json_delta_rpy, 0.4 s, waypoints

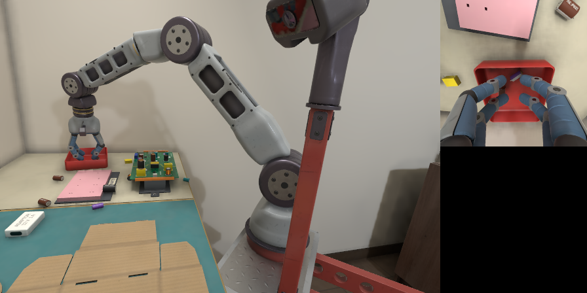R 996 87 844, 16 -12 -98, 60 80 0, 22, tips 18 -19 147, 18 19 147, -18 17 147, -18 -17 147. Base. Camera 224 591 1129, 43 -87 -26, -88 -46 8

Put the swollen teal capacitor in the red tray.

{"arm": {"position": {"x": -3.4, "y": -2.1, "z": 48.7}, "rotation": {"roll": 0.3, "pitch": -0.1, "yaw": -0.5}, "grip": 0.16, "thumb": {"thumb_x": 0.0, "thumb_y": 0.3, "thumb_z": 0.1}, "index": {"index_x": 0.0, "index_y": -0.2, "index_z": 0.1}, "middle": {"middle_x": 0.0, "middle_y": 0.3, "middle_z": -0.2}, "ring": {"ring_x": 0.0, "ring_y": -0.3, "ring_z": -0.2}}}
